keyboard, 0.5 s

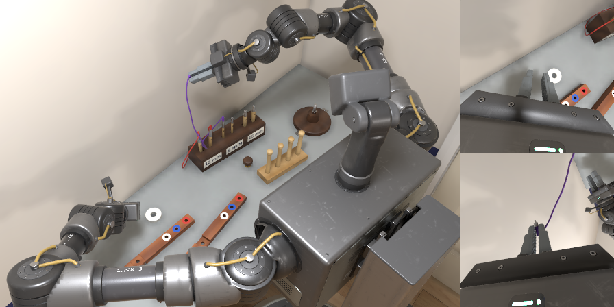R -93 835 962, -87 49 1, 19 36 -91, 7. L -297 1135 734, -3 77 64, 100 0 4, 19. Base. Camera 1246, 1 77 64, 100 -1 0

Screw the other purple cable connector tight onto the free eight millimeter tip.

R> d24 r82 w62 k18 e12 j5 x7
